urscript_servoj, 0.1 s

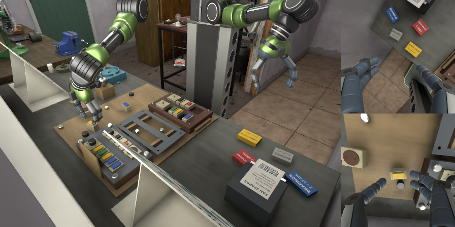R joints -14 25 52 -39 -87 -74, 590 -168 72, 0 0 -100, -5 100 0, 50, tips 0 -34 145, 12 33 147, -12 33 146. L joints 65 -28 134 33 -114 53, 232 396 216, 17 27 -95, 38 -90 -19, 80, tips 0 49 146, 12 -48 147, -12 -48 147. Torso joints 841. Base. Camera 941 479 558, -66 -48 -59, -57 82 -3
servoj([-0.2388, 0.4432, 0.8997, -0.6825, -1.5134, -1.2860]) # right
rq_move(154) # right
set_thumb([0.000, -0.034, 0.145]) # right
set_index([0.012, 0.033, 0.147]) # right
set_middle([-0.012, 0.033, 0.146]) # right
servoj([1.1264, -0.4849, 2.3332, 0.5809, -1.9846, 0.9323]) # left
rq_move(93) # left
set_thumb([0.000, 0.049, 0.146]) # left
set_index([0.012, -0.048, 0.147]) # left
set_middle([-0.012, -0.048, 0.147]) # left
set_torso([0.841])
set_base([0.000, 0.000, 0.0000])

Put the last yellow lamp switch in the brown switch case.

servoj([-0.2410, 0.4511, 0.8661, -0.6829, -1.4947, -1.2680]) # right
rq_move(94) # left
set_thumb([0.000, 0.048, 0.146]) # left
